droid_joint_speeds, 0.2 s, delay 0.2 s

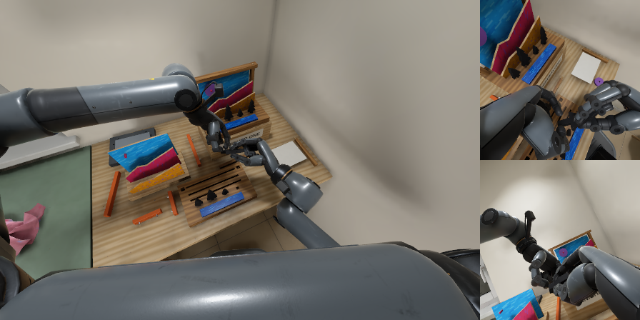R joints -22 33 -37 132 -14 -6 88, 418 -13 214, 27 92 -29, 92 -17 35, 0, tips 14 38 123, 24 56 124, 6 45 64, -14 43 56. L joints 72 60 -73 119 98 -68 67, 436 25 197, -69 -21 -69, -72 25 65, 9, tips 18 -29 108, 25 -64 109, 6 -44 74, -13 -40 66. Torso joints 638. Base. Head -4 57. Camera 119 -5 638, 54 -4 -84, -8 -100 0

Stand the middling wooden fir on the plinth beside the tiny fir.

[0.20, 0.10, -0.03, 0.16, -0.07, -0.50, 0.21, 1.00, 0.000, 0.000, 0.000, 0.000, 0.000, 0.000, 0.000, 0.000, 0.000, 0.000, 0.000, 0.000, -0.33, 0.30, 0.00, 0.25, -0.47, 0.64, -0.04, 0.91, 0.000, 0.000, 0.000, 0.000, 0.000, 0.000, 0.000, 0.000, 0.000, 0.000, 0.000, 0.000, -0.004, 0.000, 0.000, 0.00, 0.00, 0.00]
